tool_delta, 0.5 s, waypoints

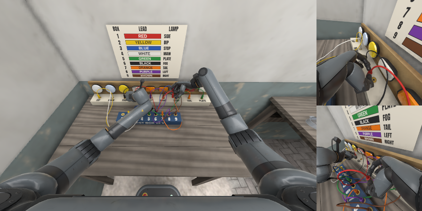R 92 467 493, -59 65 -47, -51 15 85, 0, tips 15 35 108, 25 58 110, 6 45 63, -14 43 56. L -167 534 568, 16 73 67, 99 -12 -11, 0, tips 17 -35 108, 25 -58 109, 6 -45 63, -14 -43 56. Base. Head 0 49. Camera 631, 0 75 66, 100 0 0

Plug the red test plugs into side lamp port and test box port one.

R500500501500501501501t507509495i499489492m500500499r500500500 L492497510500500499499t503490495i499511493m500499499r500500499 B500500500 E501500
